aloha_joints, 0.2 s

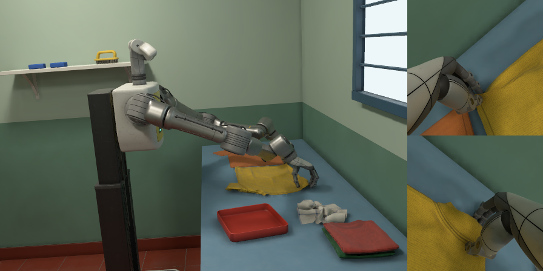R joints 67 24 -86 70 35 -56 82, 777 -31 817, 0 0 -100, 100 -1 0, 42, tips 14 23 134, 25 81 135, 7 82 135, -12 79 132. L joints 41 43 -46 82 36 -56 39, 763 300 832, 0 0 -100, -100 9 0, 0, tips 18 -45 133, 25 -60 135, 6 -60 135, -11 -55 131. Torso joints 754. Base. Camera 336 -1795 1482, -1 98 -22, 100 -1 -7
[0.717, 0.746, -0.804, 1.431, 0.629, -0.979, 0.677, 0.00, 0.018, -0.045, 0.133, 0.025, -0.060, 0.135, 0.006, -0.060, 0.135, -0.011, -0.055, 0.131, 1.168, 0.415, -1.507, 1.228, 0.619, -0.981, 1.440, 0.41, 0.014, 0.023, 0.134, 0.025, 0.081, 0.135, 0.007, 0.082, 0.135, -0.012, 0.079, 0.132, 0.754, 0.000, 0.000, 0.000]

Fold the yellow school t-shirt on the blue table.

[0.718, 0.746, -0.804, 1.431, 0.630, -0.979, 0.677, 0.00, 0.019, -0.057, 0.128, 0.023, -0.050, 0.131, 0.006, -0.056, 0.133, -0.011, -0.055, 0.131, 1.163, 0.420, -1.507, 1.240, 0.611, -0.985, 1.447, 0.35, 0.014, 0.025, 0.134, 0.025, 0.076, 0.135, 0.007, 0.077, 0.135, -0.012, 0.075, 0.132, 0.754, 0.000, 0.000, 0.000]
